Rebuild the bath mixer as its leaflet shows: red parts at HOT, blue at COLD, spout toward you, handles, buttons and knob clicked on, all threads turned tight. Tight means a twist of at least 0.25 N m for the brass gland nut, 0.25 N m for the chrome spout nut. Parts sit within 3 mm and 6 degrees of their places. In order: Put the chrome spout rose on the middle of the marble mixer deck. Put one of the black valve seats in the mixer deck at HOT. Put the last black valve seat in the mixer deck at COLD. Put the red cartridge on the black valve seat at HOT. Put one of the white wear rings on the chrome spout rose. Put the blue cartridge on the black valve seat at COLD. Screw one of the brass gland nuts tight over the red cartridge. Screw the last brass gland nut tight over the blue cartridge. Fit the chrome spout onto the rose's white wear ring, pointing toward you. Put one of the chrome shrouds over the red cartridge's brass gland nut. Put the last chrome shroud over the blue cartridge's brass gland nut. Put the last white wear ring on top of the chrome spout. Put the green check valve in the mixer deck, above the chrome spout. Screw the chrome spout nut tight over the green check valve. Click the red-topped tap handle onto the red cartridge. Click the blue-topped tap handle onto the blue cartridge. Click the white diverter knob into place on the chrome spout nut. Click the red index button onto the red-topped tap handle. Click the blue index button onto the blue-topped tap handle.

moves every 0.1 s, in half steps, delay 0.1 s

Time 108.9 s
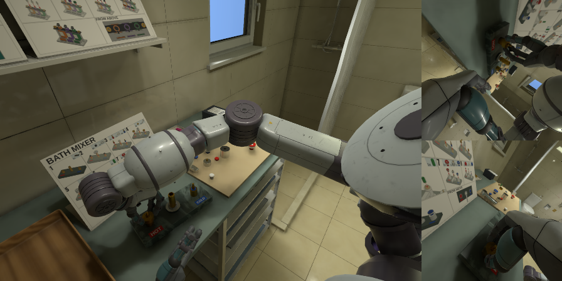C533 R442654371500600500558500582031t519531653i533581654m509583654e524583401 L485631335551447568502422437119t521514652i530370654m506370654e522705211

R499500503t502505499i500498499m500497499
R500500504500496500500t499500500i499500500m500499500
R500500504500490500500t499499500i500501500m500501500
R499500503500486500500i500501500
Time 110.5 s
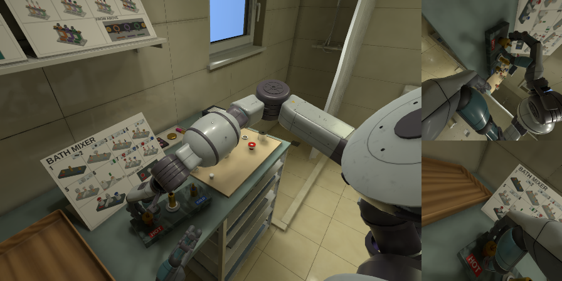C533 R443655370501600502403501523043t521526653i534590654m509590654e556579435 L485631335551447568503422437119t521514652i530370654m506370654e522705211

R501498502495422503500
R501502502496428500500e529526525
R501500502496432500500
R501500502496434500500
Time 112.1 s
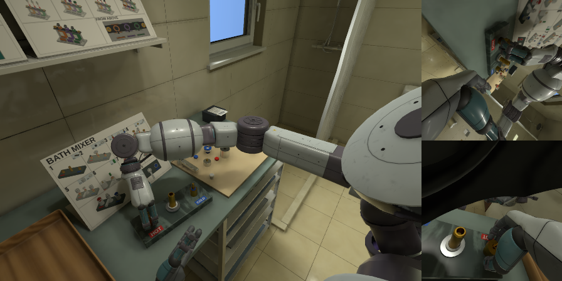C533 R443656372499600499556500417043t521526653i534590654m509590654e532604415 L485631335551447568502422437119t521514652i530370654m506370654e522705211

R496498497504400498500e435470408
R497500499504418498500e455446429
R499498498504452498500
R500498500504482498500
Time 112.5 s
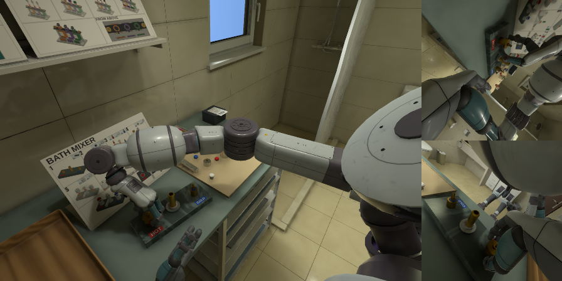C533 R443655371499600499591500459043t521526653i534590654m509590654e523597401 L485631335551447567502422437119t521514652i530370654m506370654e522705211

hold
hold
R501500497502502499500t500502500i500498500m500498500
R503498496500504500500t500505500i500496500m500495500
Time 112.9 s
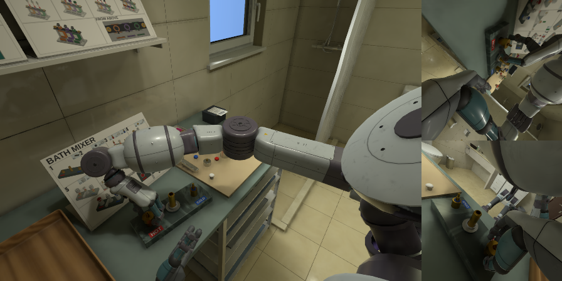C533 R443656372500600500592500460043t521526653i534589654m509590654e522597401 L485631335551447568502422437119t521514652i530370654m506370654e522705211

R504498498500506500500i500496500
R501500502500506500500t500504500i500496500m500495500
R501502502500506500500t500499500i500496500m500499500
R500500500500506500500i500496500
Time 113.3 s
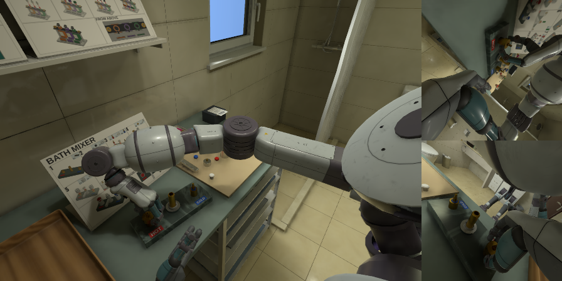C533 R443655371500600500590500457035t521530653i534584654m510586655e523597402 L485631335551447568502422437119t521514652i530370654m506370654e522705211

R500500500500506500500i500496500
R500500500500510500500i500496500
R501502502500522500500i500495500
R501502502500540500500t501503500i499499500m499498500e518498529
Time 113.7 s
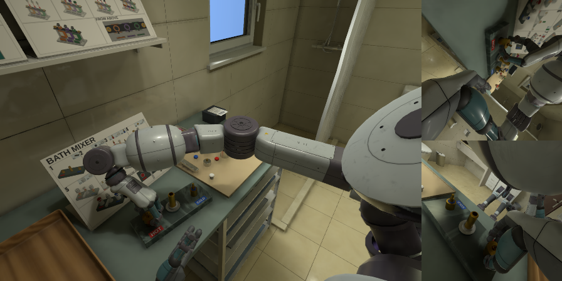C533 R443655371500600500586500449034t521529653i534580655m510586655e524597403 L485631335551447568502422437119t521514652i530370654m506370654e522705211

R501502502500572500500t501507499i499498499m499496499
R502498499501600502500t501512498i499496498m499494498e563506589
R502500499498618501500t501514497i499493498m500492497e585508609
R502498499496620502500t501514497m500492497
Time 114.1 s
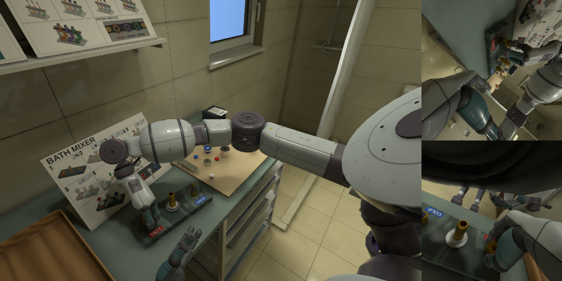C533 R444656371501600502529501404029t522533653i534580654m509585654e535598418 L485631335551447568502422437119t521514652i530370654m506370654e522705211

R500498500496618502500t501513497e600486601
R500498500497614504500t501512497
R500498500497602504500e587456569
R499498503497590504500t500512497i498493498
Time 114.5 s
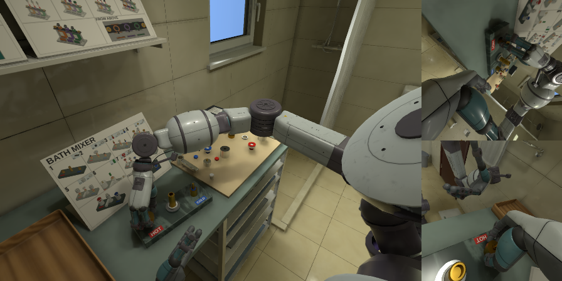C533 R444656370501600501463502407029t522533653i534580654m509586654e553592435 L485631335551447568503422437119t521514652i530370654m506370654e522705211

R498500501497582504500e551422527
R498498501499574503500
R497498504499564503500
R497500504501558502500
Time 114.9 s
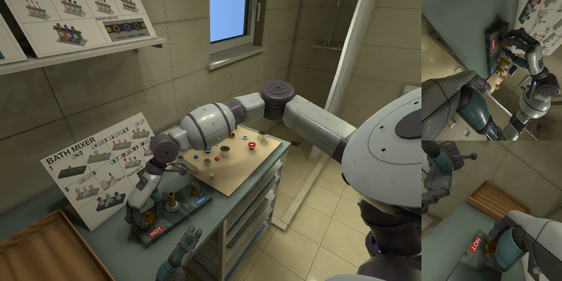C533 R444656370501600500422501438029t522533653i534580654m509585654e560576437 L485631335551447568502422437119t521514652i530370654m506370654e522705211

R498500505501556502500e504388466
R498500505501556502500
R498500505501554502500e493416458
R498500505503554501500e494468480
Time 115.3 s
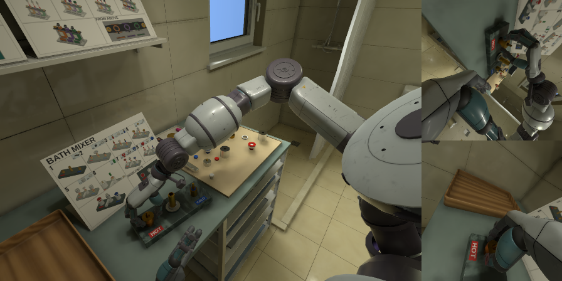C533 R443656369500600499403500476029t523533653i534581654m509585654e559556430 L485631334551447567502422437119t521514652i530370654m506370654e522705211

R498500505503554501500e494512501
R498500505503556501500t498511497i499492498e490538510
R498500505503568501500e480554509
R497500506503586501500
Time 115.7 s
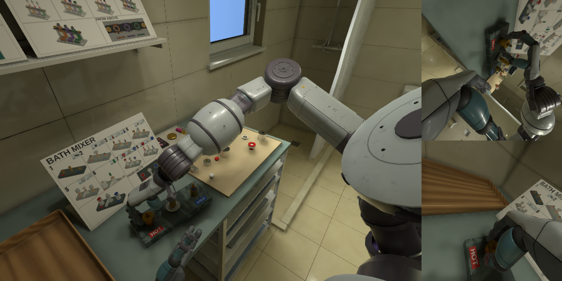C533 R443656369500600499401500512029t523533652i534581654m509585654e557563431 L485631335551447568502422437119t521514652i530370654m506370654e522705211

R497500506503600501500
R497500506504610498500e427484428
R497500506504618498500
R498500505505622497500e411498402
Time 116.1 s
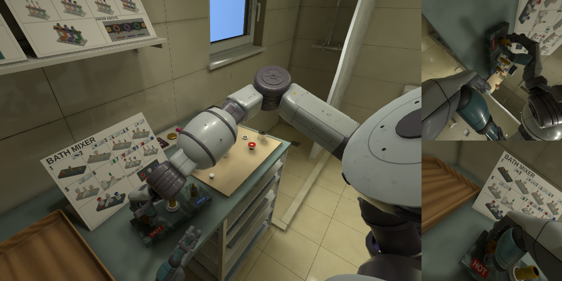C533 R442656370499600498436501577029t522532653i534579654m509584654e544563419 L485631335551447567502422437119t521514652i530370654m506370654e522705211

R500500504505618497500
R499498503505610497500e427564435
R502498504504608498500t498514497i499495499m500494499e437600459
R503500505501612497500
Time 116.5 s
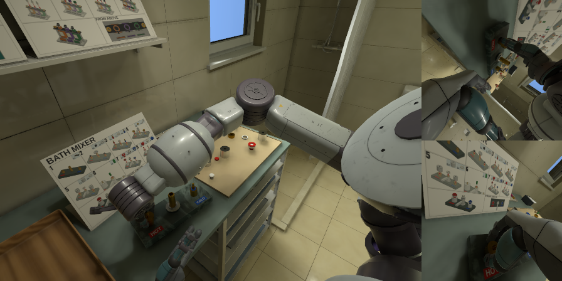C533 R442656370499600499512501599029t521532653i534579654m509584654e530575407 L485631335551447568502422437119t521514652i530370654m506370654e522705211

R504500503503604496500
R502498499503566496500
hold
hold
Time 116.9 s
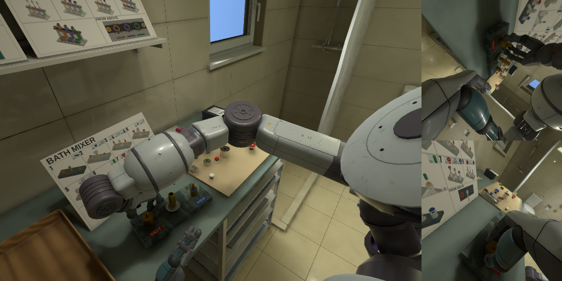C533 R442656371500600500559500581029t521532653i534579654m509584655e523584400 L485631335551447568502422437119t521514652i530370654m506370654e522705211

hold
R502498499500496500500t500510498i499497499m500495498
R502498499500492500500t500503500i500499500m500499500
R502498499500486500500t500499500i500501500m500501500
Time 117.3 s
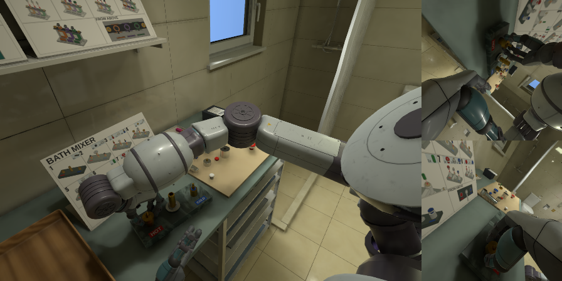C533 R442656371500600500557500582030t521531653i534579654m509584655e523584400 L485631335551447568502422437119t521514652i530370654m506370654e522705211

R502500499500478500500
R501500497498460501500t499499500i500501500m500501500e514506526
R499500498499438503500i500501500m500501500
R500502500499412503500t499497500i500503500m500504500e542494561
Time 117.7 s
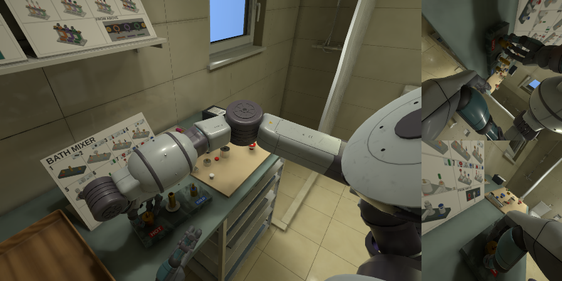C533 R442656371500600500534500594034t521529653i534581655m509586655e526584405 L485631335551447568502422437119t521514652i530370654m506370654e522705211

R502500499498392501500t499495500i500508500m500506500
R503500496498382501500t500494500i500509500m500504500e566494585
R504500498499378503500t500497500
R504500498499378503500t501501500i499502500e585494591
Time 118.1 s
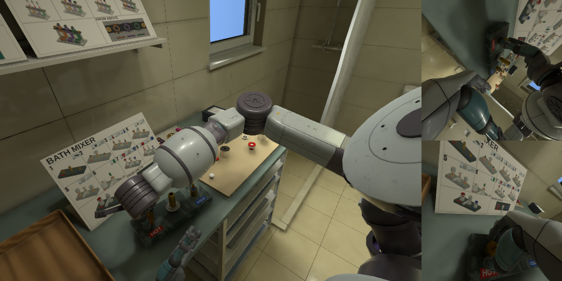C533 R442656370501600500458500591046t521524653i534589655m509591655e538582420 L485631335551447568502422437119t521514652i530370654m506370654e522705211

R504498500498380501500m500499500
R505498497496386502500e588506580
R506498499495390503500
R504498500495402503500e568516554
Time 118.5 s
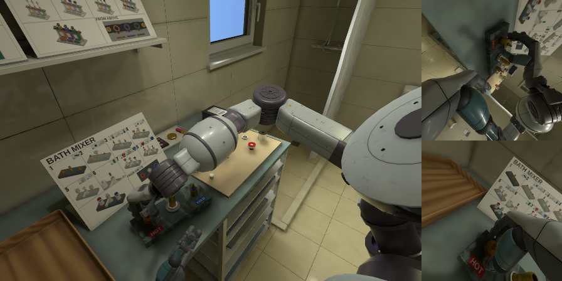C533 R443656370501600501403501525043t521526653i533590655m509590655e554582434 L485631335551447568503422437119t521514652i530370654m506370654e522705211

R504500503496414502500
R503498501497422504500
R502498499496424502500
R503498501496428502500e517530516
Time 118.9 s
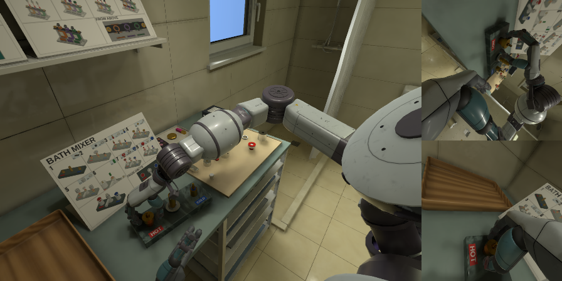C533 R444656370501600501402501478043t521526653i533590655m509590655e562586440 L485631335551447568502422437119t521514652i530370654m506370654e522705211

R503498501496430502500
R501498502496430502500e496538502
R499498503498428501500
R500498500498426501500e477552487
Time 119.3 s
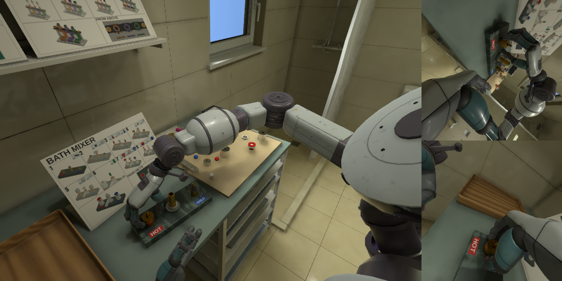C533 R444656371500600501424501435043t521526653i533590655m509590655e561594441 L485631335551447568502422437119t521514652i530370654m506370654e522705211

R500500500498424501500
R498498501498418501500
R498500501500408500500e434540449
R498500501500398500500
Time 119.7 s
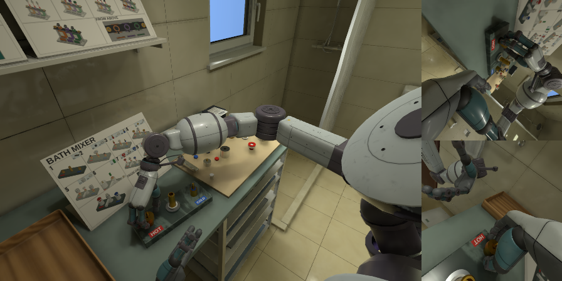C533 R444656371500600500471500404044t521526653i533589655m509590655e552605435 L485631335551447568502422437119t521514652i530370654m506370654e522705211

R498500501500390500500e405508415
R496500500502384499500m500500499
R496500500502380499500e399482388
R495500498502384499500
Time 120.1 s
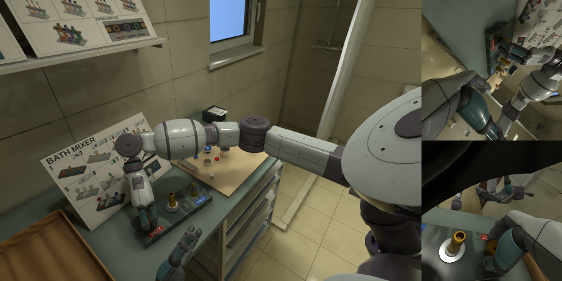C533 R444656372499600499548499413043t521526653i533589655m509590654e534606417 L485631335551447568502422437119t521514652i530370654m506370654e522705211

R495498498504394500500e428468405
R496500497504404500500e446442420
R497498499504436500500e464442446
hold
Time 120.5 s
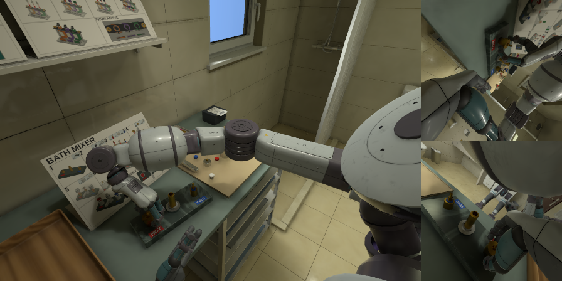C533 R443656371500600499591499458043t521526653i533589655m509590654e523598402 L485631335551447567502422437119t521514652i530370654m506370654e522705212

hold
hold
hold
hold
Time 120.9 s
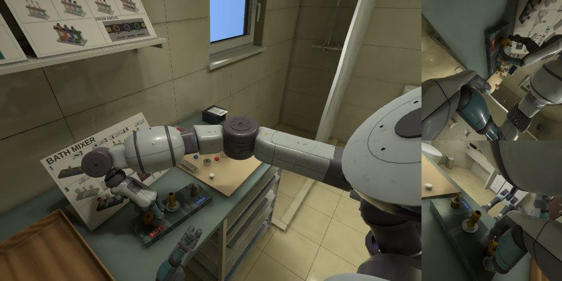C533 R443656372500600500592500460043t521526653i533589655m509590654e522597401 L485631335551447568502422437119t521514652i530370654m506370654e522705211

R499498498
hold
hold
hold
R499500498500502500500t500503500i500497500m500498500
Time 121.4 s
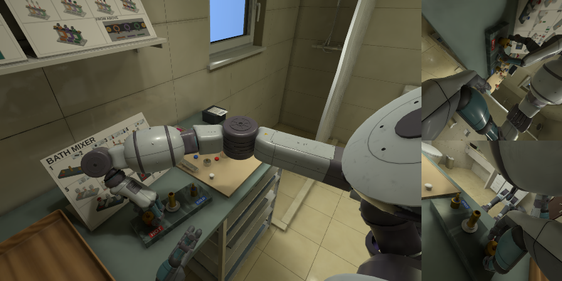C533 R443656371500600500592500460043t521526653i533589655m509590654e522597401 L485631335551447568502422437119t521514652i530370654m506370654e522705211

R500500500500504500500t500505500i500495500m500496500
R500502500500504500500i500495500
R500502500500506500500t500504500i500495500m500496501
R500500500500506500500t500504500i500495500m500496500
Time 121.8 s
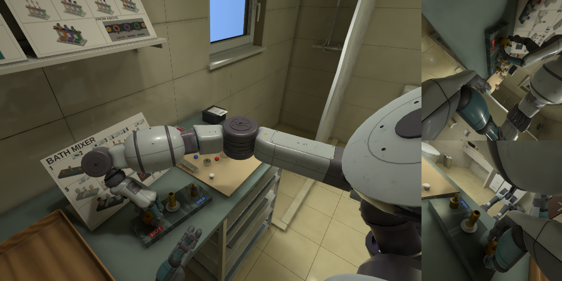C533 R443656371500600500591500458035t522530653i533584655m509587654e523597401 L485631335551447568502422437119t521514652i530370654m506370654e522705211

R500500500500506500500t500499500i500495500m500501500
R500500500500506500500t500502499i500498499m500498499
R500500500500510500500t501509498i500497499m500495499
R501500502500522500500t501513497i499496498m500493498
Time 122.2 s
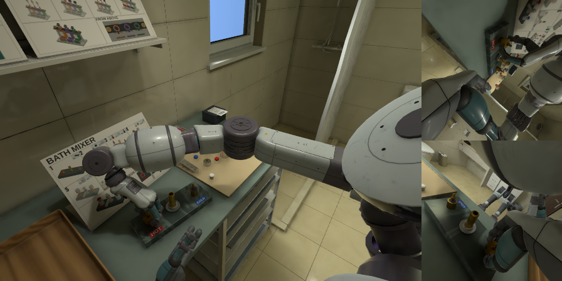C533 R443656371500600500588500453032t522531653i534582655m509586654e523597402 L485631335551447568502422437119t521514652i530370654m506370654e522705211

R501500502500540500500m499495499e519506531
R503500501500572500500i499495499m499494498e538506559
R502500499500600500500t501512498i499494499
R503500501498616501500t501514497i499493499m500493498e584506607
